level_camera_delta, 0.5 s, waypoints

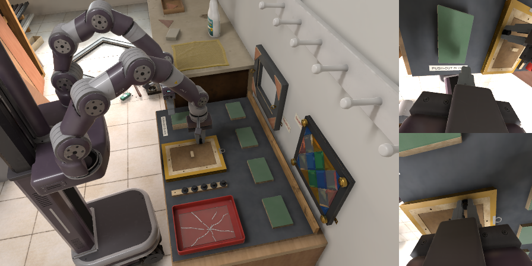R -42 872 833, -1 100 0, 98 1 18, 13. L -163 815 950, 5 95 -32, 17 -33 -93, 0. Base. Camera 923, -4 71 71, 100 5 0

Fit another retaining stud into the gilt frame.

R500499500500500500514 L500499499500500500500 B500500500
